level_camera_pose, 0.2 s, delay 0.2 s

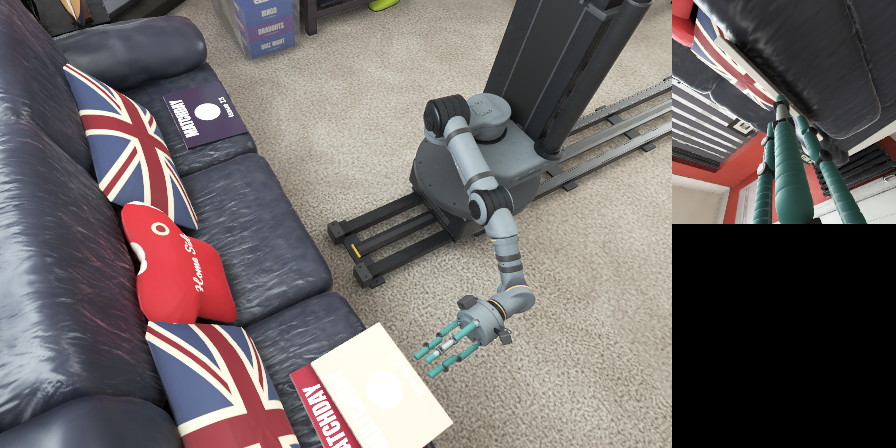R 224 1027 289, -82 -3 -57, -3 100 -1, 42. Base. Camera 1443, 1 84 54, 100 -1 0
R556757322418497443497600499042 B500500500

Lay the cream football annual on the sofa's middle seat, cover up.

R552761320417485446487599492042
